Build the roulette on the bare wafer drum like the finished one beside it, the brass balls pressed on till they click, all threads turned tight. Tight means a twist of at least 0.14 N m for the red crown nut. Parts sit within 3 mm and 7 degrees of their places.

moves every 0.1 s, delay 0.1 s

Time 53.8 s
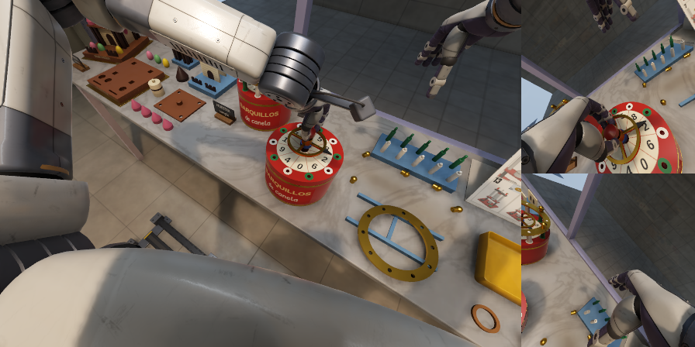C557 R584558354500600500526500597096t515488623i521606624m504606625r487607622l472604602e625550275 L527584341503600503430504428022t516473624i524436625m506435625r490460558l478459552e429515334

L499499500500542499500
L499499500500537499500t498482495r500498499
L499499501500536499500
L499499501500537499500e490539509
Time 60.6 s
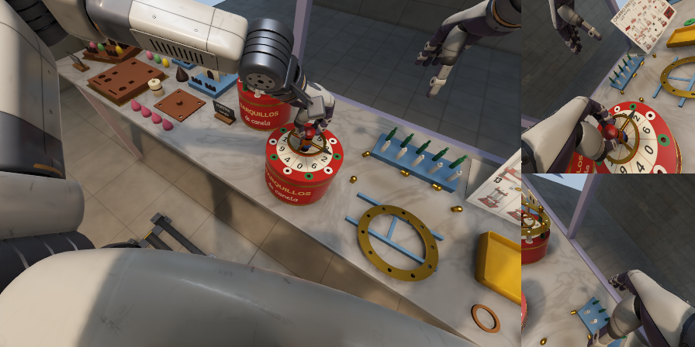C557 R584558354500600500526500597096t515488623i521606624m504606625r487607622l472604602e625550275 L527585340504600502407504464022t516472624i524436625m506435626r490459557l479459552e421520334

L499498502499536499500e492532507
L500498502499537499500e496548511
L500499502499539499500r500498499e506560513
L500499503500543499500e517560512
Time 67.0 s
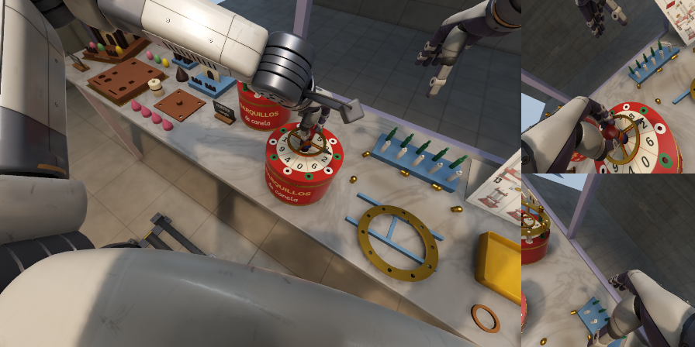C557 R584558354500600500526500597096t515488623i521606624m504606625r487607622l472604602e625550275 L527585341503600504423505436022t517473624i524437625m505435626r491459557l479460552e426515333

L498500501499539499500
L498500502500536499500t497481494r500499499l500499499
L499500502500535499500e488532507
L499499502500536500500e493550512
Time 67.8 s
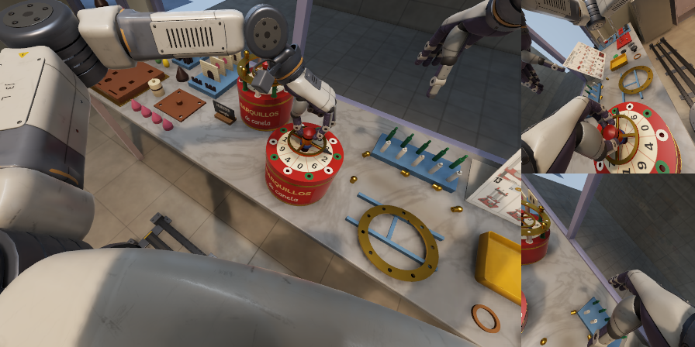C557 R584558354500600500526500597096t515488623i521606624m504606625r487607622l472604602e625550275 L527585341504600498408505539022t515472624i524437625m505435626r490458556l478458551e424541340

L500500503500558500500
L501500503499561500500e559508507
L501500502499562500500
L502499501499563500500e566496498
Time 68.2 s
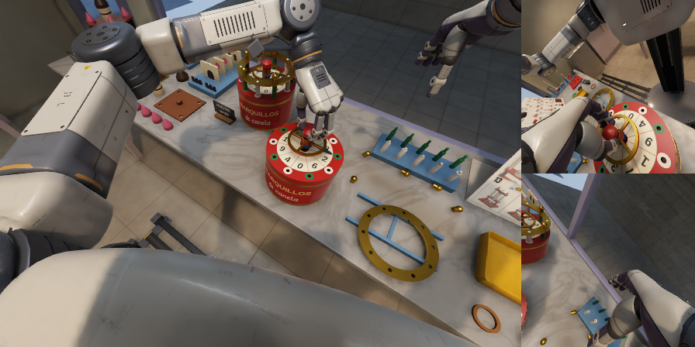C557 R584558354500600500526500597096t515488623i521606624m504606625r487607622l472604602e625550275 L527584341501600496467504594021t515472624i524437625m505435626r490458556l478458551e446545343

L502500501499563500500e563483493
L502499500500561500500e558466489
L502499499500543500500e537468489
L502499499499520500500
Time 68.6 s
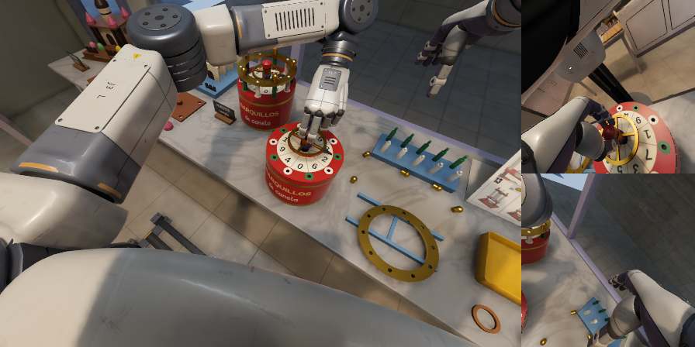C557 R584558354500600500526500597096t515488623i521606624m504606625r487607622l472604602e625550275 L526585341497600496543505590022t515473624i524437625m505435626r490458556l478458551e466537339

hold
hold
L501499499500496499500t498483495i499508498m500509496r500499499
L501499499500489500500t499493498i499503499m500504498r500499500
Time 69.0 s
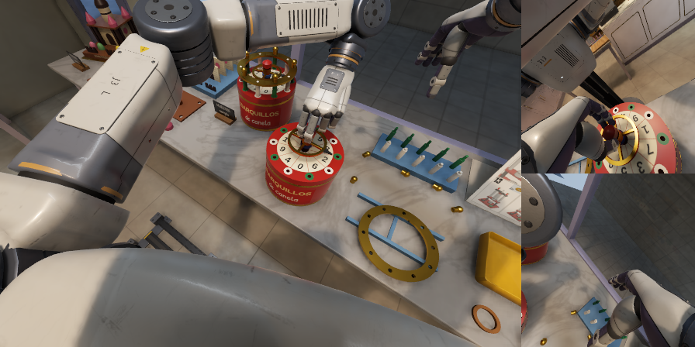C557 R584558354500600500526500597096t515488623i521606624m504606625r487607622l472604602e625550275 L527585341497600496546505589022t515473624i524437625m505435626r490458556l478458551e468536339

L501499499500474500500t500501500i500499500m500499500r500501500e478500504
L501500500500458499500t501503500i500497500m500497500r500501500
L500500500500446499500t500504500i500495500m500495500e448497507
L499500500500441499500t501504500i499494500m500495500r500501502l500501503
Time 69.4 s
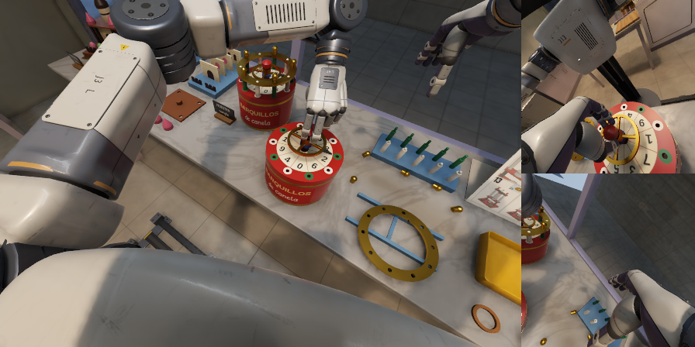C557 R584558354500600500526500597096t515488623i521606624m504606625r487607622l472604602e625550275 L527585341499600495495505600028t515476624i524434625m505432626r490458556l478458551e454536341

L499499500500438499500t500502500i499494500r500501506e434491499
L499499500500437499500i500497500m501499500r500501505l501502506
L499499500500438499500l500501503e444477488
L500500500500440498500t500499500r500500502l500500503
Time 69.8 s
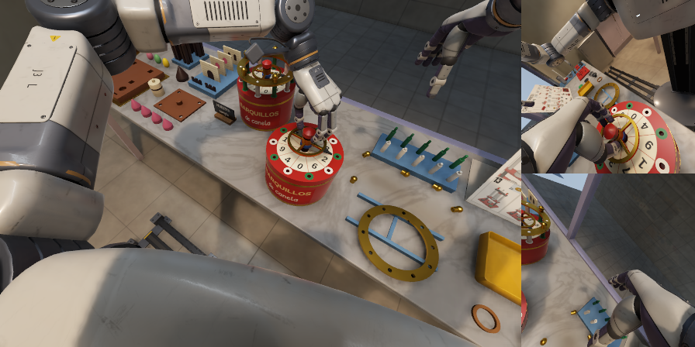C557 R584558354500600500526500597096t515488623i521606624m504606625r487607622l472604602e625550275 L527585341502600497421504561034t515478624i524429625m506429626r490460561l479460556e431530339

L500499500500448498500r500500502l500500502e470459481
L500499499500456498500
L501500499500461499500r500500502e506439475
L501500499500469500500r500500502l500500501
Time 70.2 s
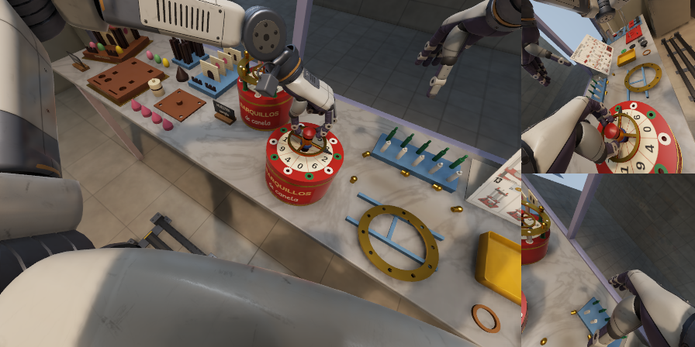C557 R584558354500600500526500597096t515488623i521606624m504606625r487607622l472604602e625550275 L527585341505600500400505499033t515477624i524429625m506429626r490460564l478460558e424511331

L500499500500480500500
L500500500500487500500r500500502
L500500500500489500500l500501501
L500500500500490500500l501501501
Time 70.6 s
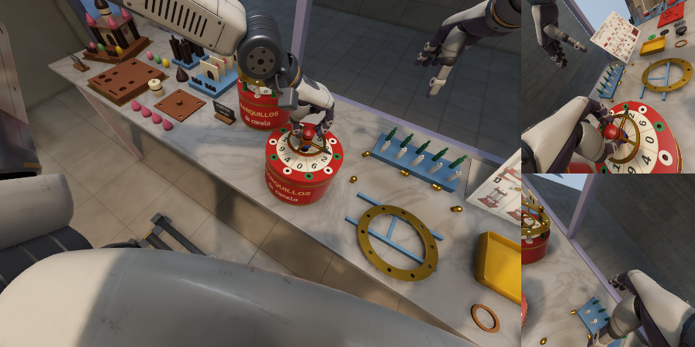C557 R584558354500600500526500597096t515488623i521606624m504606625r487607622l472604602e625550275 L527585341505600501403505476033t515477624i524429625m506429626r490460566l478460559e432495323

L501500499500490500500
L500500500500490500500
L500499501500489500500e530474474
L500500500500490500500e519485483
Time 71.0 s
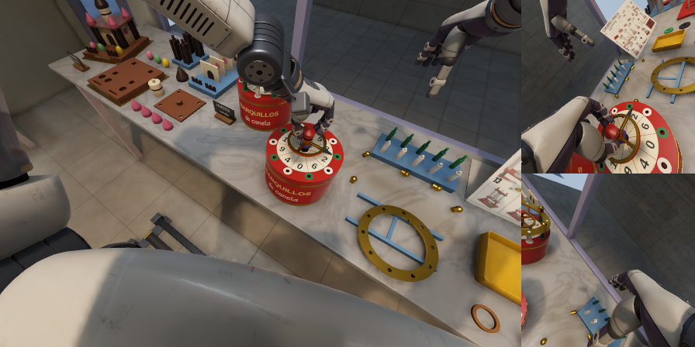C557 R584558354500600500526500597096t515488623i521606624m504606625r487607622l472604602e625550275 L527585341505600502408505462033t515477624i524429625m506429626r490460566l479461560e443484313

L499501499499490500500e500500500
L499500500500489500500
L500500501500488500500
L501500500500478500500
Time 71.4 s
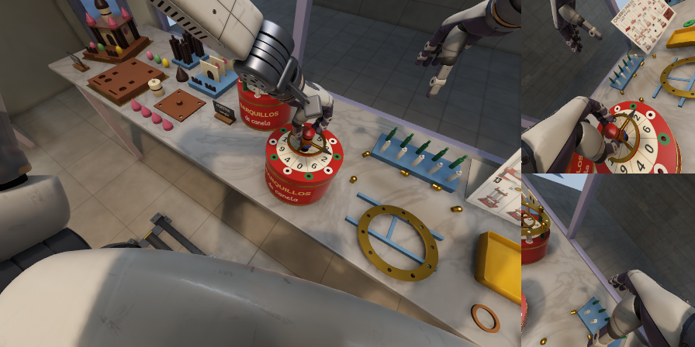C557 R584558354500600500526500597096t515488623i521606624m504606625r487607622l472604602e625550275 L527585341504600503415505448033t515477624i524429625m506429626r490460566l479461560e442485315

L501500500500464500500
L501499500500453500500
L502499500501448500500e533507506
L502500500501445500500e534523520
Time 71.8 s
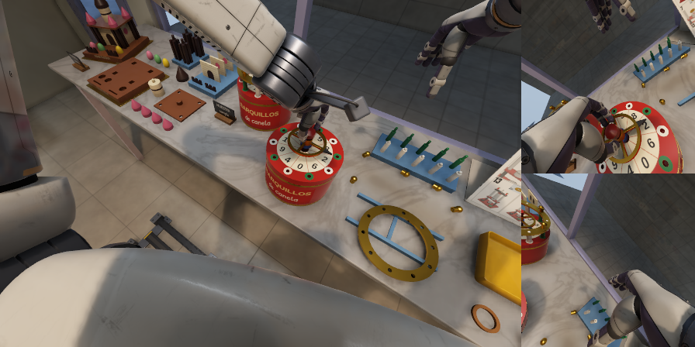C557 R584558354500600500526500597096t515488623i521606624m504606625r487607622l472604602e625550275 L527584341502600505458505409033t515477624i524429625m506429626r490460566l479461560e448488318

L501501500500442500500e536535527
L499502500499440500500t500495500i500505500m500506500
L500502499499438500500
L502500498500438501500t500499500i500505500m500506500e545527506
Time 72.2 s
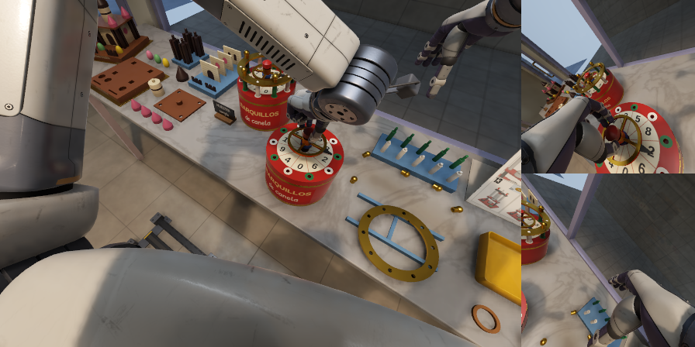C557 R584558354500600500526500597096t515488623i521606624m504606625r487607622l472604602e625550275 L527585341499600505539505408029t514476625i524433625m506433626r490460566l479461560e465498323

L502500499499438501500t501500500i500505500m500506500e531551521
L500502501499441500500i500505500m500501500e519565528
L499503501499462500500t501492499i499504499m500505498r500500499e510547519
L499502499499489501500t502483496i498505498m500508496r500500497l500500498
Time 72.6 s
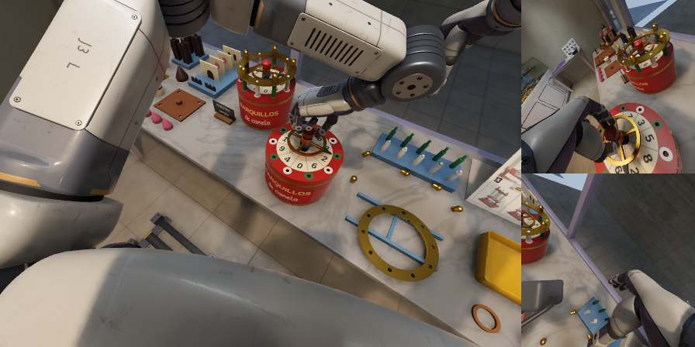C557 R584558354500600500526500597096t515488623i521606624m504606625r487607622l472604602e625550274 L527584341495600503592505460025t514477625i524437625m506435626r490460566l479461560e474518331

L500500497499521500500t502479494i499505498m499508496e495480493
L499500498500546500500t502483495i499504498m499507497r500500497l501500497e483461488
L499500499500560500500t500483495i499507498m499508497r500500497
L498500500499562500500t499482495i499509497m500509496l501500497
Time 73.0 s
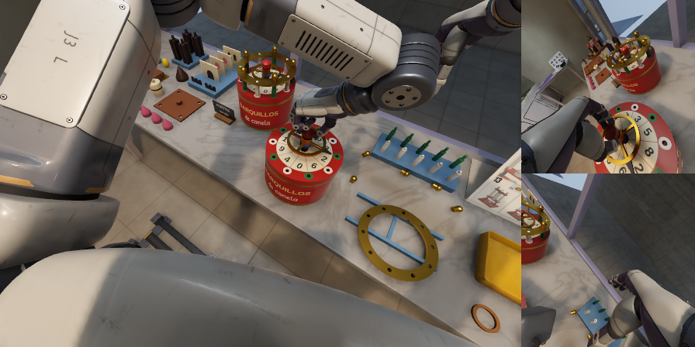C557 R584558354500600500526500597096t515488623i521606624m504606625r487607622l472604602e625550275 L527585341497600505560506420023t517473624i524435625m506436625r491460562l479461557e467509330

L498500500499562500500t498481494m500510496r499500497
L498500500500563500500r499500497l500500498
L498500500500563500500m500509497l500500498e434508507
L498500500500561500500r500499497l500500498
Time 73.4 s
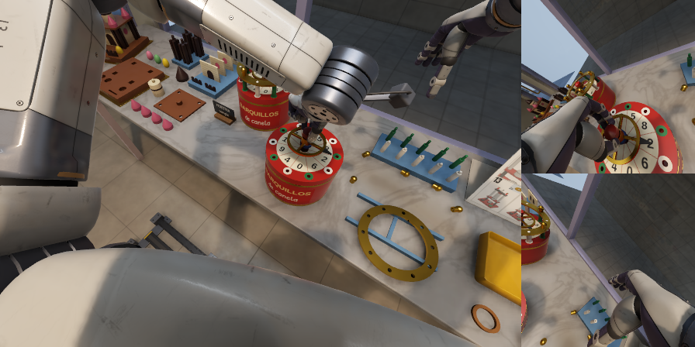C557 R584558354500600500526500597096t515488623i521606624m504606625r487607622l472604602e625550275 L527585341501600505477505403022t517473624i524436625m506436625r490460559l479461554e444509333

L498500500500556500500
L498500501500551500500e452515498
L499500501499546499500t497482495m500510496r500499499l500499499
L499500501499540499500
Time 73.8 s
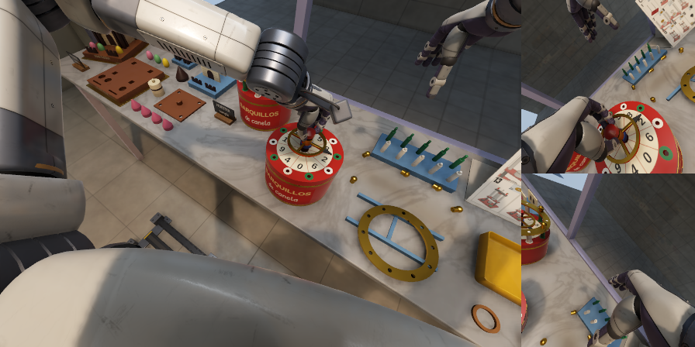C557 R584558354500600500526500597096t515488623i521606624m504606625r487607622l472604602e625550275 L527585341503600504422505437022t516472624i524435625m506435626r490459557l479461552e428514333

L499500501499536499500
L499500502500534499500r500499499l500499499
L499500502500535499500e490542510
L499500502500537500500e496558514
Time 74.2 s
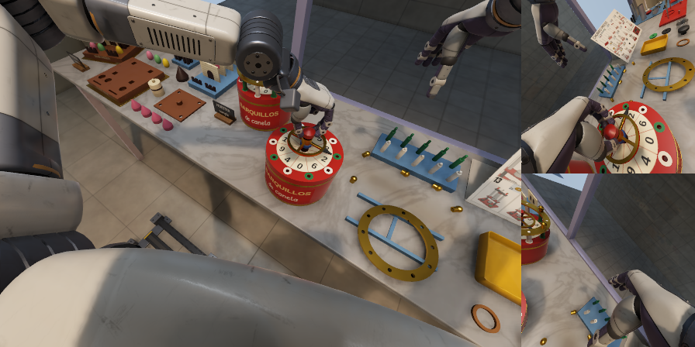C557 R584558354500600500526500597096t515488623i521606624m504606625r487607622l472604602e625550275 L527585341505600501401505490022t514473624i524436625m507435626r490458556l478459551e419525335

L499500502499538500500t500483495i498508498r499499499l500499500
L499500502499542500500
L500500502499549500500t500482495
L500500502499555500500
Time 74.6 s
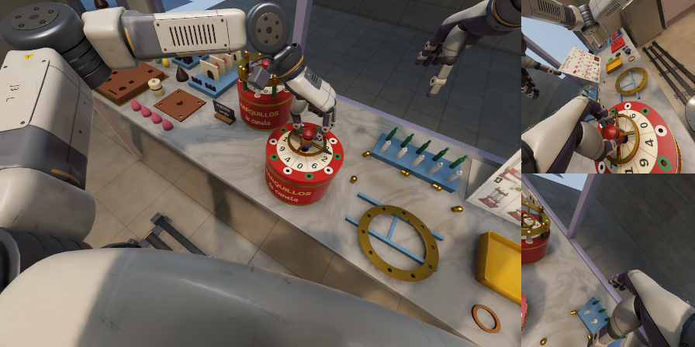C557 R584558354500600500526500597096t515488623i521606624m504606625r487607622l472604602e625550275 L527585341504600498412504548022t514472624i524435625m507434626r490457556l478458551e426542340

L500500502499559500500e554513509
L501500501500561500500
L501500501500563501500e567500501
L501500500500562501500e565494496
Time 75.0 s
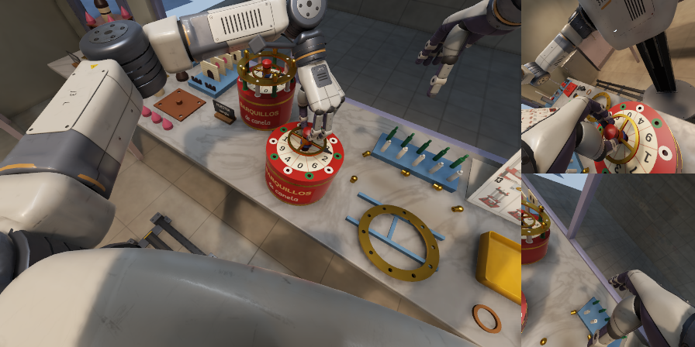C557 R584558354500600500526500597096t515488623i521606624m504606625r487607622l472604602e625550275 L527585341502600495479505598022t514472624i524435625m506434626r490457556l478458551e449546342

L501500500500562501500e561475491
L501500500500553501500e549465488
L500499500500531501500
hold
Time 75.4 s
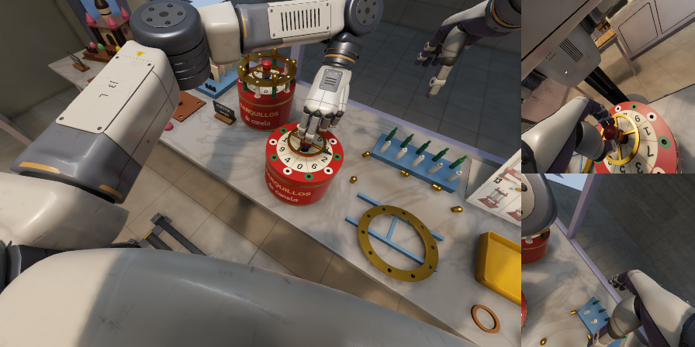C557 R584558354500600500526500597096t515488623i521606624m504606625r487607622l472604602e624550275 L527585341498600495546505589022t514473624i524436625m506435625r490457556l478458551e467536339

hold
Lt500483495m499509497
L500500499500498500500t500490497i499504499m500505498
L500500499500495500500t500498500i500501500m500501500e498497501
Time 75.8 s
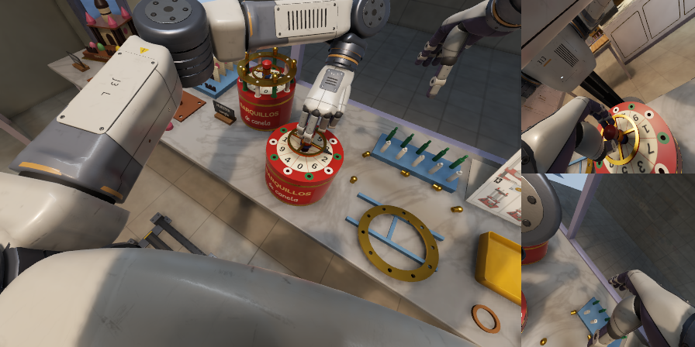C557 R584558354500600500526500597096t515488623i521606624m504606625r487607622l472604602e625550275 L527585341498600495547505588023t514473624i524436625m506435626r490457556l478458551e467536339

L500500500500486500500t500502500i500498500m501498500e491497502
L500500500500470500500t501503500i500496500m500496500
L500500500500455500500t501504500i500495500m500495500e459501507
L499500501500445500500
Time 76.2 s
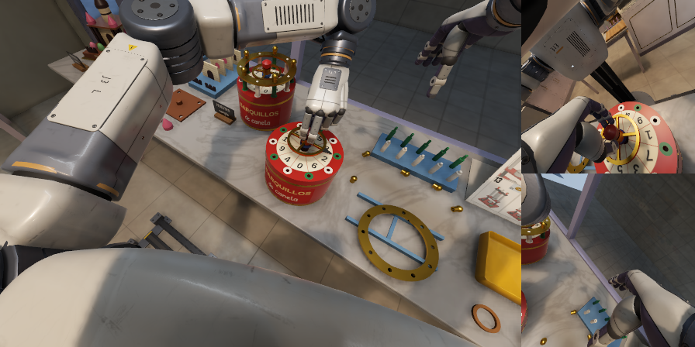C557 R584558354500600500526500597096t515488623i521606624m504606625r487607622l472604602e625550275 L527585341499600495510505599030t514477624i524432625m506431626r490457556l478458551e458536341

L498500501500441500500t500501500m500498500r500501504l501502502e439494503
L498500500500440499500t501500500i500499500l500501503
L499499499500439499500i500499500r500502507l501502506e439484493
L500499499500440499500l500500504
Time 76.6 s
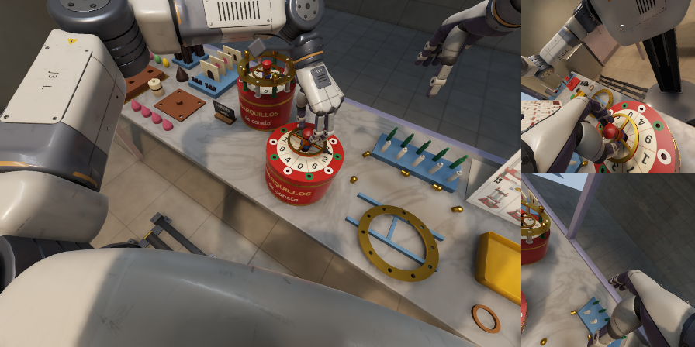C557 R584558354500600500526500597096t515488623i521606624m504606625r487607622l472604602e625550275 L527585341502600497433504574033t515478625i524430625m506429626r490459560l478460554e435532340

L500499500500443499500r500500504e457466483
L500499499500450498500t500499500r500500502l500500502
L500499499500457499500r500500502e489451479
L500499499500464499500
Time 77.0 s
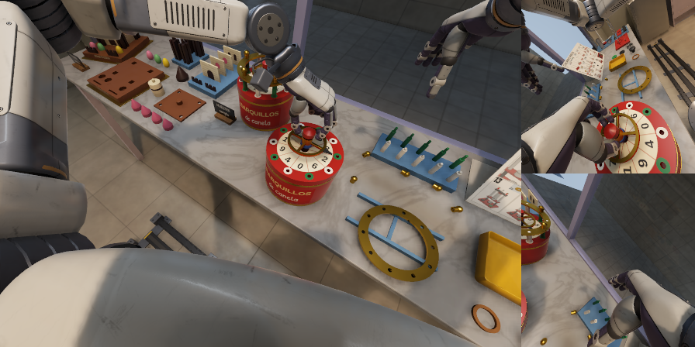C557 R584558354500600500526500597096t515488623i521606624m504606625r487607622l472604602e625550275 L527585341505600499401505511033t515477625i524430625m506429626r490459564l478460558e423517333

L501499500500475500500r500500502l501500501
L501500500500484500500
L500501500500488500500e515469485
L499500500500489500500l500501501
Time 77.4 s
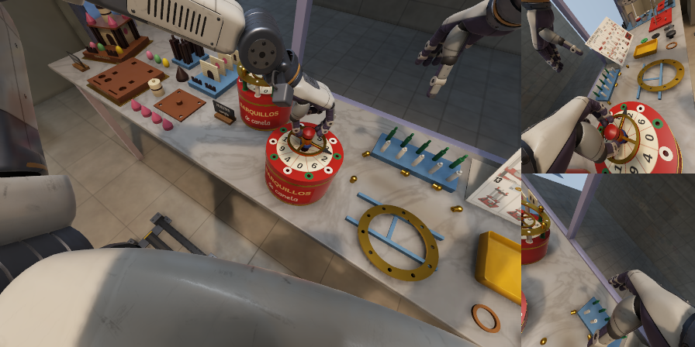C557 R584558354500600500526500597096t515488623i521606624m504606625r487607622l472604602e625550275 L527585341505600501402505483033t515477625i524429625m506429626r490459566l479460559e428501326

L500499500500490500500
L501500499501490500500
L501500499500489500500
L500500500500489500500e534467471
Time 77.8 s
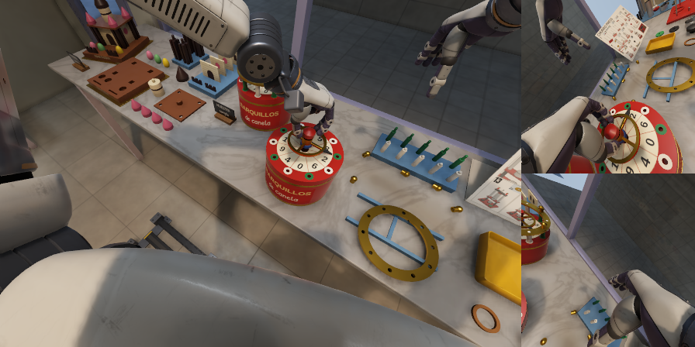C557 R584558354500600500526500597096t515488623i521606624m504606625r487607622l472604602e625550275 L527585341505600502405505468033t515477625i524429625m506429626r490459566l478461560e438488318

L500500501500489500500e529476475
L499501499500490501500e513489489
L499501499499487501500t500494500i500505500m500506500
L499500501500476500500
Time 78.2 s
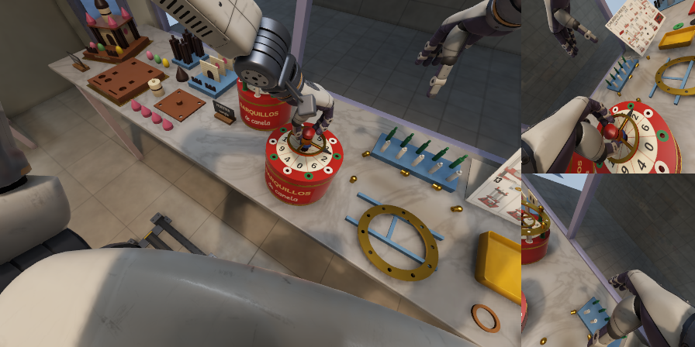C557 R584558354500600500526500597096t515488623i521606624m504606625r487607622l472604602e625550275 L526585341504600502411504454031t515476625i524430625m506430626r490459566l478461560e443483313

L500499501501466499500i500505500m500506500
L501498501501459499500t500495500i499500500m500501499e514505505
L502499500500452499500t501493498i499504499m500504498r500500499e529503503
L502500499500450500500t503481494i498510497m499509496r500500497l501499498e530515514
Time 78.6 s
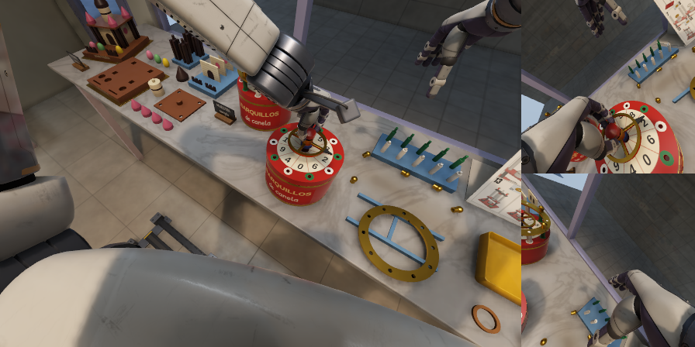C557 R584558354500600500526500597096t515488623i521606624m504606625r487607622l472604602e625550275 L527585341503600505449505414025t513473625i524432626m506434625r490459566l478461560e447487317

L502500499500466500500t505470488i498515495m499514494e517520518
L501500500500489500500t506469487i498515495m499515494r500500497l501499497e501515513
L500499501500517500500i498515495r500500497
L500499500499538501500t507469488l501500498
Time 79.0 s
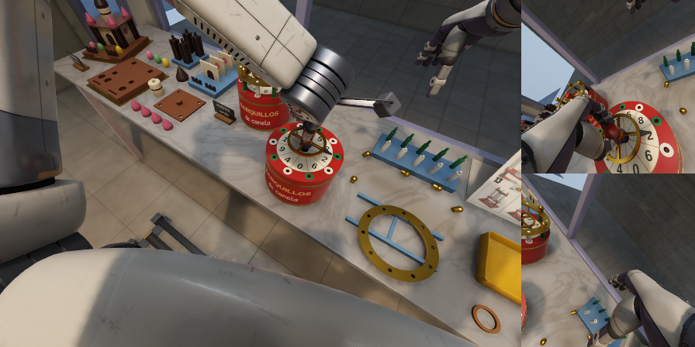C557 R584558354500600500526500597096t515488623i521606624m504606625r487607622l472604602e625550275 L526585341502600506468506405021t514471624i524434625m505437624r490459562l479460557e447493323

L501499500499549500500r500500497l500500498e452513508
L501499500499549500500t504474491i498513497m500511496l500500498
L501499499500542500500t504472489i498514496r500499497l500500498
L501499499500533500500t504469487i498516495m500512495r500499497l500499498e484504500
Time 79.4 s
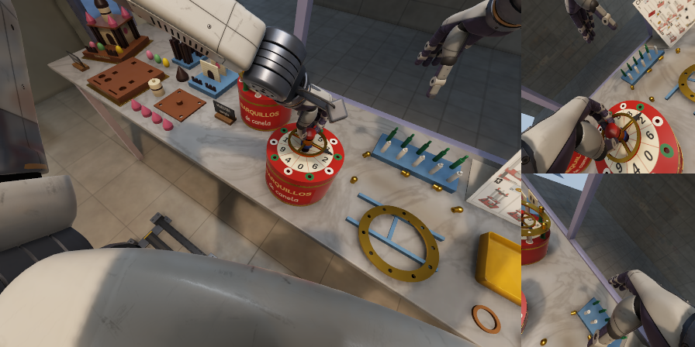C557 R584558354500600500526500597096t515488623i521606624m504606625r487607622l472604602e625550275 L527585341504600503417505445021t515471624i524433625m505437625r490459560l479460554e432498325

L501499499500528499500l500499498e486511504
L501499499500525499500r500499498l500499498e481526512
L501499499500516499500t504469488r500499498l500499498
hold
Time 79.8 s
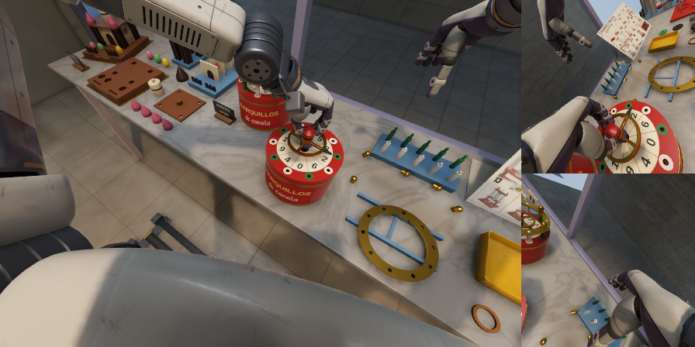C557 R584558354500600500526500597096t515488623i521606624m504606625r487607622l472604602e625550275 L527585341506600502403506475021t515471624i524434625m505437625r490458557l478459552e425506328

hold
L501499498500502501500
L500499498499511501500
L500499499499520501500
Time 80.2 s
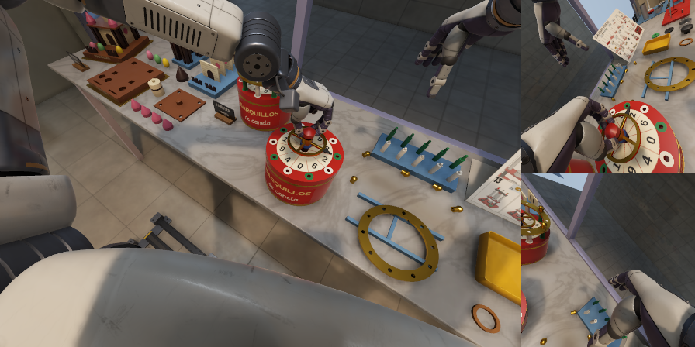C557 R584558354500600500526500597096t515488623i521606624m504606625r487607622l472604602e625550275 L527585341505600502402505481021t515471624i524434625m505437625r490458556l478458551e424509330

L500499499499526500500
L500499498500527500500
L500499498500528500500
L500499498500528500500e508526510
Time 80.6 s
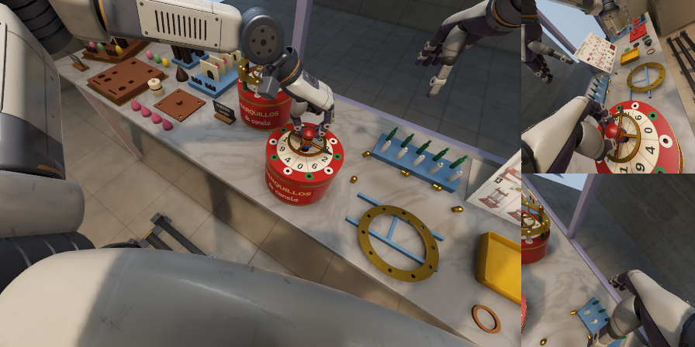C557 R584558354500600500526500597096t515488623i521606624m504606625r487607622l472604602e625550275 L527585341505600499402506518021t515471624i524434625m505437625r490458556l478458551e421525335

L499499498500527500500
L499499498500527501500
L499499498500527501500
L499499498500527501500t501470488r500499500
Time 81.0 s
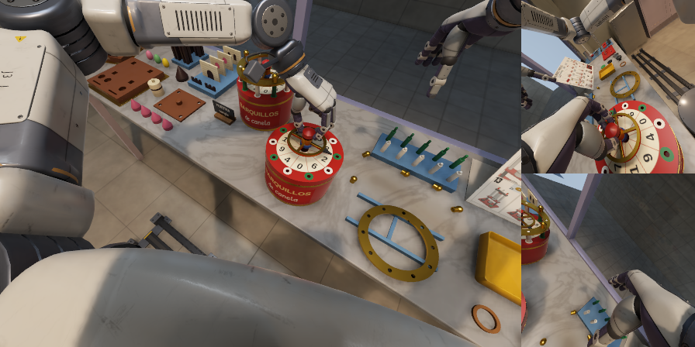C557 R584558354500600500526500597096t515488623i521606624m504606625r487607622l472604602e625550275 L527585341505600497413506549021t517471624i524433625m505437625r490458556l478458551e425532338

L498499497500521501500
L499499499500495500500
hold
hold
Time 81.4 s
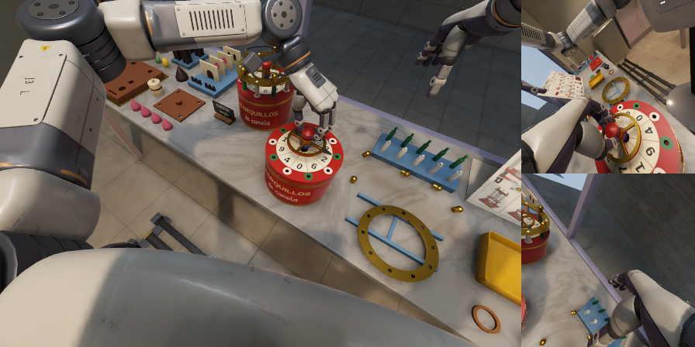C557 R584558354500600500526500597096t515488623i521606624m504606625r487607622l472604602e624550275 L527585341505600496419506558020t516470624i524433625m505437625r490457556l478458551e429536340

hold
hold
L499498498501504501500e503496500
L498497497501507502500
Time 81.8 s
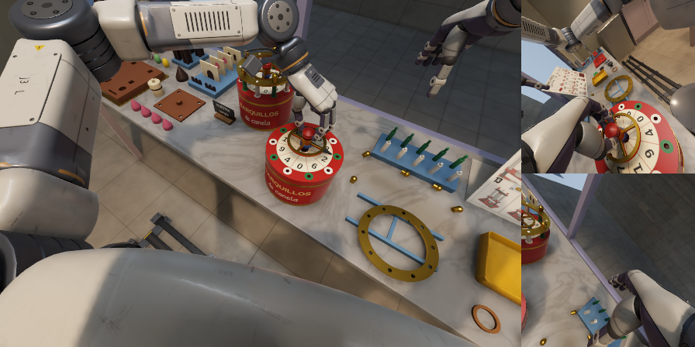C557 R584558354500600500526500597096t515488623i521606624m504606625r487607622l472604602e625550275 L527585341505600497419506558020t515470624i524433625m505437625r490457556l478458551e428536340

L498497497500509502500
L498497497500510501500t500471488
L498497497500511500500
L497497497500510501500
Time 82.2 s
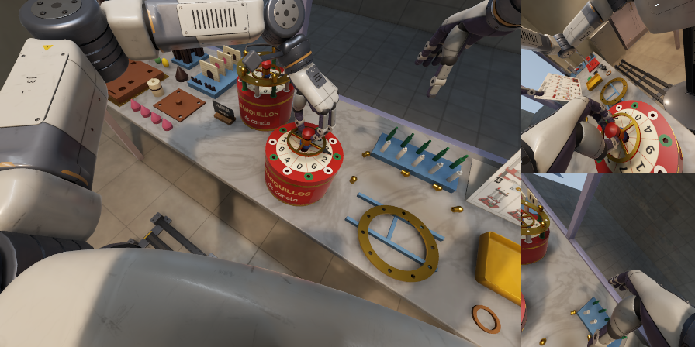C557 R584558354500600500526500597096t515488623i521606624m504606625r487607622l472604602e624550275 L527585341504600496427506568020t517470624i524433625m505437625r490457556l478458551e431537340

L497497497500507501500
Lt498470488
L497497497
hold
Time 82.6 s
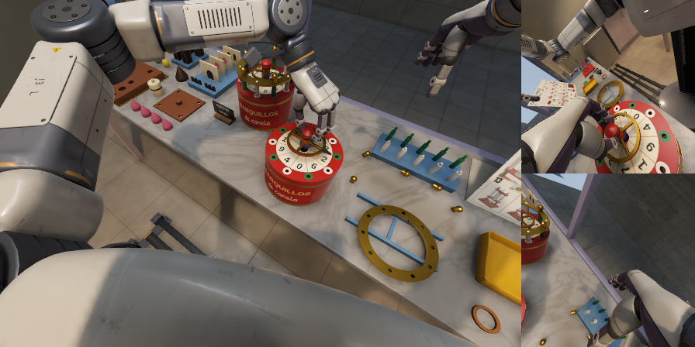C557 R584558354500600500526500597096t515488623i521606624m504606625r487607622l472604602e624550275 L527585341504600496430506572020t516470624i524433625m505437625r490457556l478458551e432537340

Lt498477492i498513497m501509497
L497496497t499492498i500504499m500503499
L497495497t500501500i500499500m500499500
Lt500503500i500497500m500497500
L498495498t500504500i500495500m500496500
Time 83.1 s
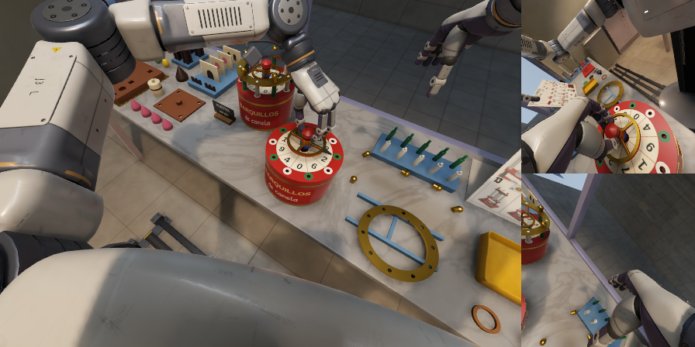C557 R584558354500600500526500597096t515488623i521606624m504606625r487607622l472604602e624550275 L527585341504600496430505572023t516472625i524432626m505435625r490457556l478458551e432537340

Lt500506500i500495500m501495500r500502503l501502504
Lt499504500i500499500m501496500r500503504l500501503
Lr500501505l501502506
Lt499500500m501500500r500501503l500500503
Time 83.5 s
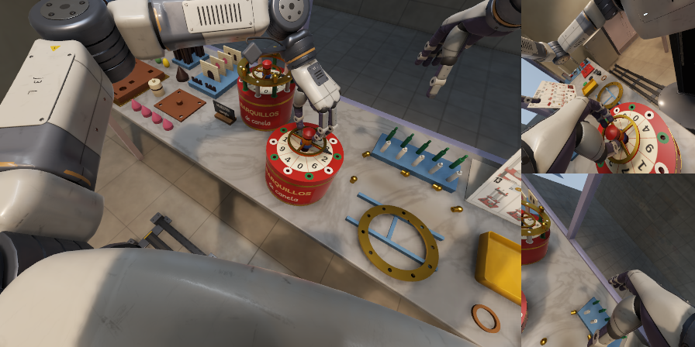C557 R584558354500600500526500597096t515488623i521606624m504606625r487607622l472604602e625550275 L527583341503600496431505572034t516478625i524428626m506429626r490459559l478460554e433537341

Ll500500503
Ri499500500m500493500r500499500 Lr500500502l500500502
Ri497500500m500467494r500480501l501492504 Lr500500502
Ri495500500m501444473r501448487l503463506 Lr500500502
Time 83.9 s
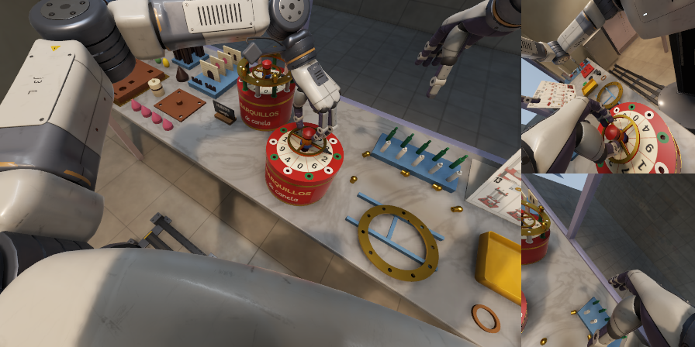C557 R584558354500600500526500597096t515488623i521606624m504602625r487606622l472604602e625550275 L527583341503600496431505572034t515478625i524429626m506429625r490460562l478460558e433537341

Ri495500500m502449457r502437457l507439486 Lr500500502l501500501
Rm501471460r502457447l506445457 Lr500500502
Rr502485460l505473453 Lr500500502
Rr501499486 Ll500501501
